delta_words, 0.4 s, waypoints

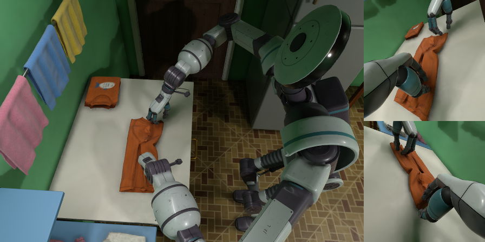R -98 1146 848, 0 100 0, -79 0 -62, 32, tips 21 31 153, 30 84 155, 6 84 155. L -126 1148 545, 1 100 0, 60 -1 -80, 12, tips 21 -42 153, 30 -74 155, 6 -74 154. Base. Camera 1963, 1 81 59, 100 -1 0

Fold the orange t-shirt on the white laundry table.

R down 11 away 1 tipaway 0 close 1t500500500i500500500m500500500 L down 9 tipaway 0 open 1t500500500i500500500m500499501 B500500500
